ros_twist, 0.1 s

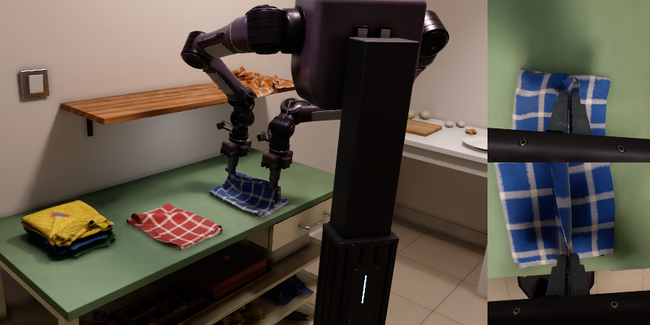R 355 87 867, 9 5 -99, 55 -84 0, 3. L 517 198 867, 17 11 -98, 54 -84 0, 3. Base. Camera -1141 593 1492, 91 -24 -33, -24 -97 4

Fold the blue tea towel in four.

right_twist: {linear: {x: 0.032, y: -0.044, z: -0.034}, angular: {x: 0.22, y: 0.15, z: 0.00}}
right_gripper: {position: 0.000}
left_twist: {linear: {x: 0.028, y: -0.042, z: -0.030}, angular: {x: 0.14, y: 0.09, z: 0.04}}
left_gripper: {position: 0.000}
cmd_vel: {linear: {x: 0.000, y: 0.000}, angular: {z: 0.00}}
